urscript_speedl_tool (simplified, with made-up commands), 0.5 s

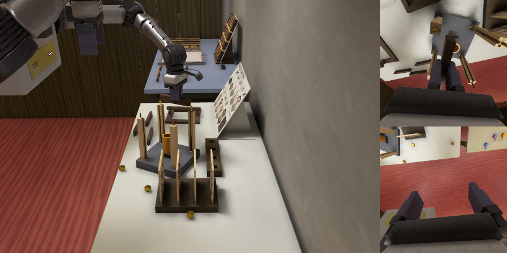R -239 211 866, 0 100 0, 7 0 -100, 94. L -65 556 1373, 1 100 0, -46 0 -89, 13. Base. Camera 854, -1 45 89, 100 2 0

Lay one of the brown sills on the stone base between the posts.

right: speedl(in_tool([0.000, 0.000, 0.000, 0.00, 0.00, 0.00]), a=5)
right: rq_move(0)
left: speedl(in_tool([-0.025, -0.043, 0.036, 0.00, 0.00, 0.00]), a=5)
left: rq_move(255)
set_base([0.000, 0.000, 0.000])
